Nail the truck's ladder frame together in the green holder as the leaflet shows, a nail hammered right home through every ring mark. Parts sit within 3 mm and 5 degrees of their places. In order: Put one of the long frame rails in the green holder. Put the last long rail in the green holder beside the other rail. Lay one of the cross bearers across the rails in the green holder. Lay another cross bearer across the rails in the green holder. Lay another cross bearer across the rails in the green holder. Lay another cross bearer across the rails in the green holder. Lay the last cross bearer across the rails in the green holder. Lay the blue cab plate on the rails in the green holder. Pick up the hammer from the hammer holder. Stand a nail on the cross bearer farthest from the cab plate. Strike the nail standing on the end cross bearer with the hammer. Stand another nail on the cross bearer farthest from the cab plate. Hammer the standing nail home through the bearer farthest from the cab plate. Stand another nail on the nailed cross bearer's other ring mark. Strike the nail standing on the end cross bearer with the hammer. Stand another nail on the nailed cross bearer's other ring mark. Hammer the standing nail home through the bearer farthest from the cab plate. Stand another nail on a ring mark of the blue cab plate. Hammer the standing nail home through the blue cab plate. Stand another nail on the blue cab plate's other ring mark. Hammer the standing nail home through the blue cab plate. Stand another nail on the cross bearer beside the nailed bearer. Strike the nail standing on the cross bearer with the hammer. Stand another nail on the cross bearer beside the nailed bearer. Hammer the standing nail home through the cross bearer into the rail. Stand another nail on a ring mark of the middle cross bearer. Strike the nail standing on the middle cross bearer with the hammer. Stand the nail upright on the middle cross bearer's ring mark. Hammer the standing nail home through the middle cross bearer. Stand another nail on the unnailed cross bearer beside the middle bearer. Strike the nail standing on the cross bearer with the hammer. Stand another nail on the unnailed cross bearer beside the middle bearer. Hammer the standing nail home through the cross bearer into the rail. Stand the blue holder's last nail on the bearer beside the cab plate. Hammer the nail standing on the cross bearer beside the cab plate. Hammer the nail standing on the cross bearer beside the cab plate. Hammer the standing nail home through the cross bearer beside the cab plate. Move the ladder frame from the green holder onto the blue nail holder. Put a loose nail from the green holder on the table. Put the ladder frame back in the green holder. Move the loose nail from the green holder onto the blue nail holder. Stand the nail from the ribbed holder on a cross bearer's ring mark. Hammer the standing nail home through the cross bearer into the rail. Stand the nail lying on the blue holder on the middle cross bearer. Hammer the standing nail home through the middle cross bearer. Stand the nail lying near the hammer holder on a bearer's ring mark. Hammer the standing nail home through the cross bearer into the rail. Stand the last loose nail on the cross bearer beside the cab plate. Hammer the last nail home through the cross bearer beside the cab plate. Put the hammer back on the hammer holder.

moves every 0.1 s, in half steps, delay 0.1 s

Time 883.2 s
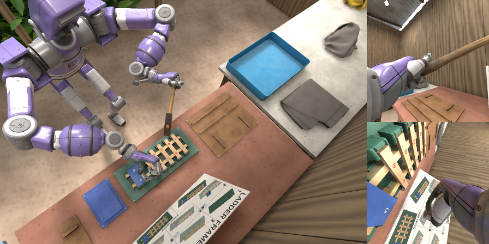C565 R487714284529541414595500532000t517539606i519551607m507544568r490541560e379672315 L512712378566558452430570488000t564403578i522463561m505459552r488459548e492677462

L503794549606502491500e494596429
L497548512518502498500e499516492
L496350485455500507500e505446549
Ri500498499 L500334480455498505500e504438541
